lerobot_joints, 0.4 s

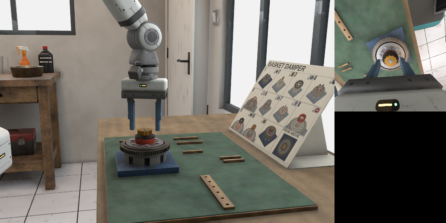R joints -31 31 112 0 38 128, 482 255 941, 0 0 -100, -99 13 0, 56. Torso joints 539. Base. Camera 522 -593 1155, 2 98 -21, 100 -2 0
{"j1.pos": -31.1, "j2.pos": 30.7, "j3.pos": 111.6, "j4.pos": 0.0, "j5.pos": 37.8, "j6.pos": 128.4, "grip.pos": 50, "t1.pos": 539.4, "forward.pos": 0.0, "left.pos": 0.0, "turn_left.pos": 0.0}

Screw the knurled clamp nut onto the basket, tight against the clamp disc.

{"j1.pos": -31.2, "j2.pos": 23.7, "j3.pos": 109.1, "j4.pos": 0.0, "j5.pos": 47.3, "j6.pos": 128.4, "grip.pos": 100, "t1.pos": 539.4, "forward.pos": 0.1, "left.pos": 0.0, "turn_left.pos": 0.0}
